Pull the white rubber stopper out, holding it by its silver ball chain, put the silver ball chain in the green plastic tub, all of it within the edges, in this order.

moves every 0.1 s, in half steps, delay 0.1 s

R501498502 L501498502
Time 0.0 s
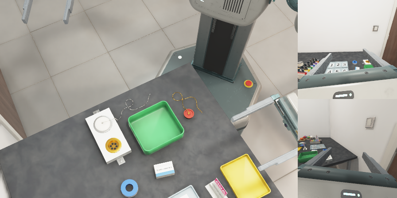C563 R410728441492507401401506508128e454780559 L557717329409507459458485590128e658782383

L500496510502502496500
L497492522504506492494
L491486544509514486500
L485478566514520479496
L481476584520524473500
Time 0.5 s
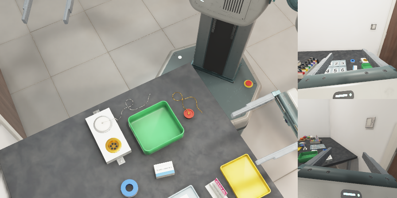C563 R410728441492507401401506508128e453780559 L556715333408513463462485591118e659778380

L478474594522524469494
L476476598522524466500
L475476601522522466494
L472478603522520463500
L469478606522518463493
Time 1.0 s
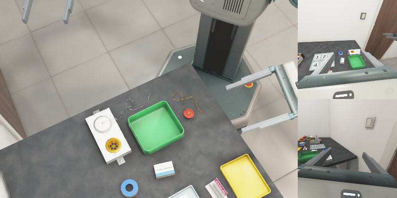C563 R410728441492507401401506509128e454780559 L550710353409538483473477593106e659757364

L463480610525514464500
L458486611525510464491
L451492612527506462500
L445498611526500461491
L436506608525494464500e368384461
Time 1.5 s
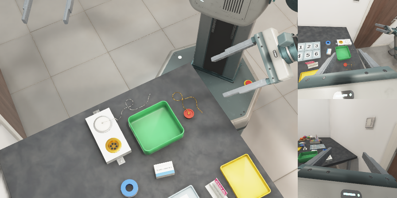C563 R410728441492507401401506509128e454780559 L541708376422563499472468590081e641733348

L429516603524488465491e372390473
L421530591522482466500e369406485
Re499502498 L415544581520476467490e370412497
L407558567517472470500e373426507
L403570555511468472492
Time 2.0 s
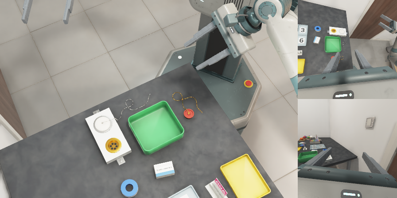C563 R410729441492507401401506509128e454780559 L525714395441581503453463580062e613710343

L403580540506468475500e370472523
L403588527503468478492e386474525
L402594513497468480500e394480529
L404600502493470480494
L407602492487472482500
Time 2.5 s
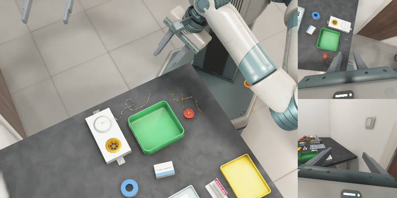C563 R410729441492507401401506509128e454780559 L504732402458591493429472565040e587700347

L408604484484474482494e396520541
L413606477481476484500e402508546
L416606471476480485493e406514548
L420606463481484482500e416526548
Re497500500 L425600456493488480495
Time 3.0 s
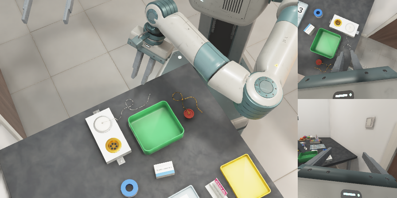C563 R410728441492507401401506509128e454780559 L485754398475593475416491553027e565702356

L437592449509490478500
L452576446524494479500
L467570450533498480500
L476568458537500482500
L484564472532502486500
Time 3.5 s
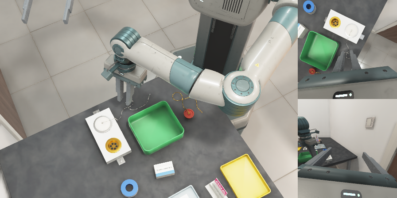C563 R410728441492507401401506509128e453780559 L473772388493599484412501548022e555710362

L492554486524502489497
L498538497
L503520500506500498500
L503506500
hold
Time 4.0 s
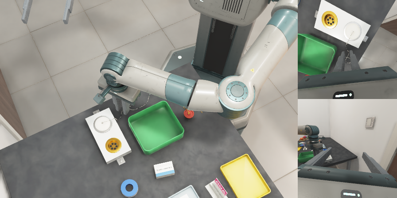C563 R410728441492507401401506509128e454780559 L471781385499600498413500549019e554718364

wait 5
L504496502
hold
hold
hold
hold
L501500502
L498502504
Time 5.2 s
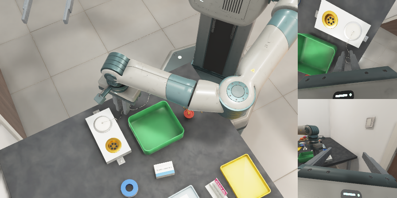C563 R410728441492507401401506508128e454780559 L472781385499600498413500549019e554718364

L496506505
L499510506
L502512503
L503512500
L503512500
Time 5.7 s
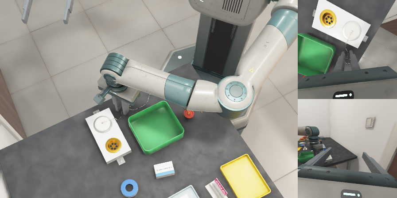C563 R410728441492507401401506508128e454780559 L471783386499600498413500549019e554719364

L503512500
L501514502
L501512502
L503514500
L503498500
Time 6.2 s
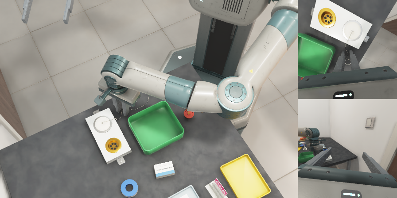C563 R410728441492507401401506508128e454780559 L471785386499600498413500549019e554721364

hold
hold
hold
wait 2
L501500502
L501502502500500500481
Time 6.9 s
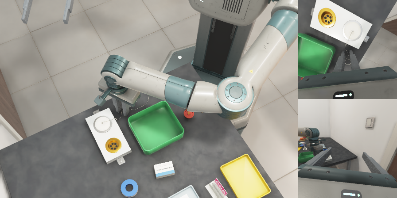C563 R410728441492507401401506508128e454780559 L471785386499600498413500549019e554721364

hold
hold
L503502500
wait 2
L500492497498500501500
L496478495495500504500
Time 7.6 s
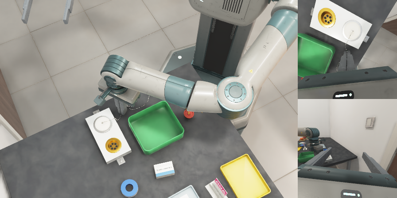C563 R410728441492507401401506508128e454780559 L471785386499600498413500549001e554721365

L489452488491500504500
L478430481484500509500
L466416471477502512500
L454412459469504518500
L445416453464508522500
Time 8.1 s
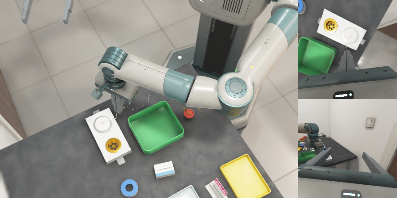C563 R410728441492507401401506508128e454780559 L467776383495599491413500549001e552714365

L442422453464508522500
L456430465472506516500
L476434478483502510500
L490438490
L499440496
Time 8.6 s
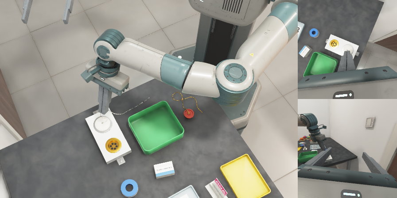C563 R410728441492507401401506508128e454780559 L457760374482594470415500552001e550702367

L503442500
L504440502
L506428501497502502500
L510410500492502506500
L523398498483504510500
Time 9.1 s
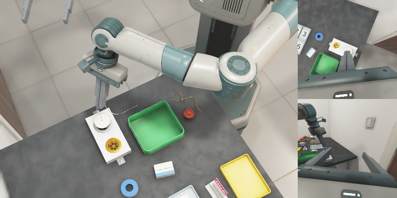C563 R410729441492507401401506508128e454780559 L457748374480593469415500553001e550695367

L538392497473506518500
L545390494467506522500
L549390496464506525500
L548396494465506524500
L545406496467506520500
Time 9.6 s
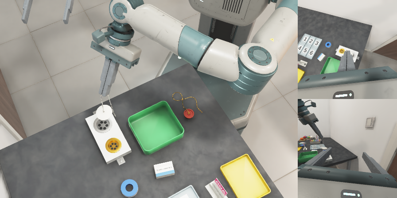C563 R410728441492507401401506508128e454780559 L463726373468582453417499556001e559681364

L535426496476504515500
L524448499483504510500
L513472500
hold
hold
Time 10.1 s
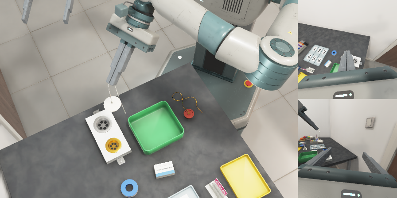C563 R410728441492507401401506508128e454780559 L470711372457569442419500559001e567673362

hold
hold
hold
hold
hold
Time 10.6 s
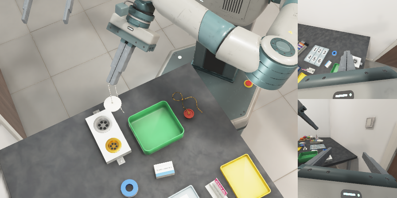C563 R410728441492507401401506508128e454780559 L470711372457569441419500559001e567672362

hold
hold
hold
hold
hold
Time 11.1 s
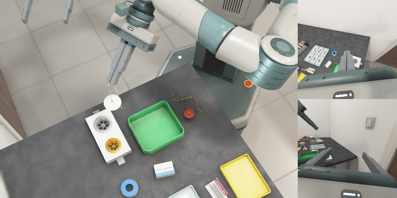C563 R410728441492507401401506508128e454780559 L470711372457569441419500559001e567672362

hold
hold
hold
hold
hold
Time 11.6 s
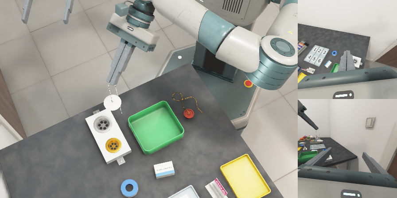C563 R410728441492507401401506508128e454780559 L470711372457569441419500559001e567672362

hold
hold
hold
hold
hold
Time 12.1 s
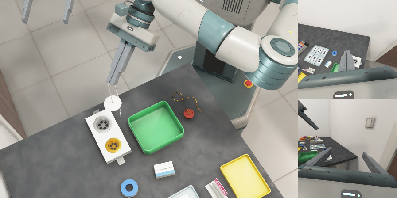C563 R410728441492507401401506508128e454780559 L470711372457569441419500559001e567672362

L510496500
L520496497
L538496494498504501500
L554498492498506501500
L574498489500508500500
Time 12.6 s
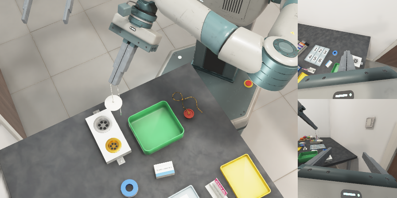C563 R410729441492507401401506508128e454780559 L472711372457569441420500559001e569672361

L590498487500510500500
L604498485502510499500
L606504485502512499500
L595526487502510499500
L577552490503508498500
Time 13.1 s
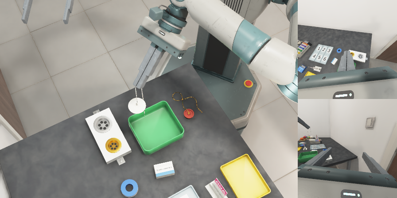C563 R410728441492507401401506508128e454780559 L490711369453569445424500565001e587674353

L548580494
L525598496504502495500
L510608500504500495500e496566485
L504610502504500495500e493564488
L504610502505500496500
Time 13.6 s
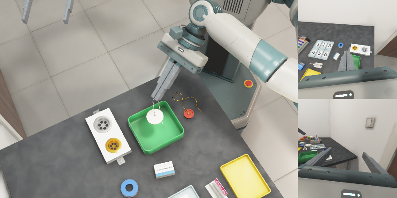C563 R410728441492507401401506508128e454780559 L500727367452571448427500568001e596686347

L504608502505500496500
L504598502505500496500
L503586500
L501570502e499546496
L504562502
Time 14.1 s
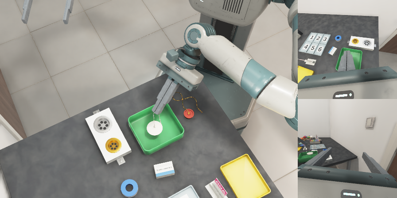C563 R410728441492507401401506508128e453780559 L500749367454573450427500568001e595700345

L506558505502500499500
L509564508
L511574512503500498500
L514582512
L515580514503500498500e502556503
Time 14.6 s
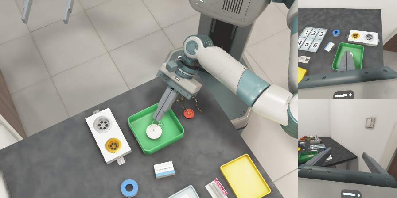C563 R410728441492507401401506508128e453780559 L501763368455575451426500568001e595710345

L515572514e504548502
L511552512e501530502
L509536508502500499500e501526502
L504516505e500510500
hold
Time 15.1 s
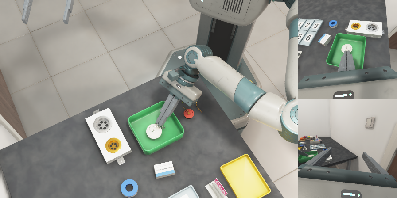C563 R410729441492507401401506508128e454780559 L503778370456576452426500568001e595719345

hold
hold
L503498500500500500525
hold
hold
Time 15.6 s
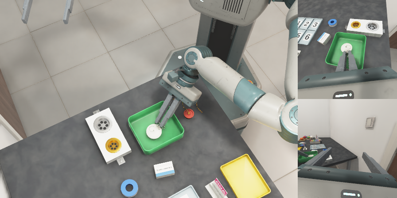C563 R410728441492507401401506508128e454780559 L503778370456576452426500568024e595719346

hold
L504494502500500500503
L506484505
L511466512500500500509
L519442518
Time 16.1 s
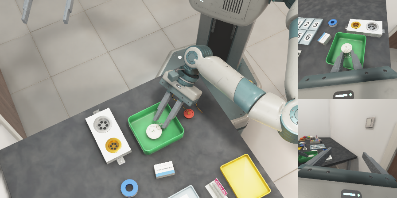C563 R410728441492507401401506508128e454780559 L503777371456576452426500568038e595719345

L525420526500500500511
L531404532e496434498
Re503496500 L532400533500500500508e494426499
L531402532e497426500
L525418526500500500503e497436502
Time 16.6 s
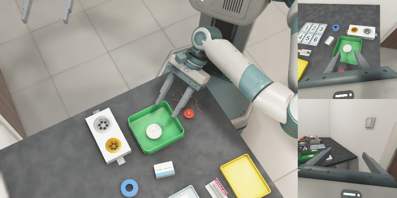C563 R410728441492507401401506508128e454780559 L509760376456576453427500568057e595708345

L519440518
L512462513
hold
hold
hold
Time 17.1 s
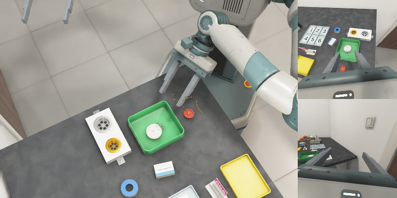C563 R410728441492507401401506508128e453780559 L512750380456576453427500568060e594699345

hold
hold
hold
hold
hold
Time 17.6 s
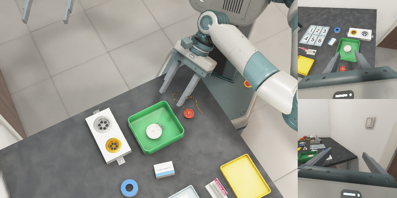C563 R410728441492507401401506508128e453780559 L512750380456576452427500568060e594699346

hold
hold
hold
hold
hold
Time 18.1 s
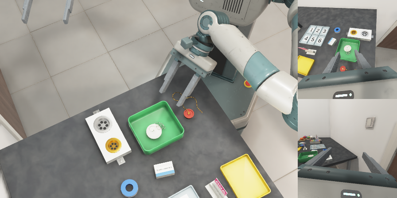C563 R410728441492507401401506508128e453780559 L512750380456576452427500568060e594699346

done
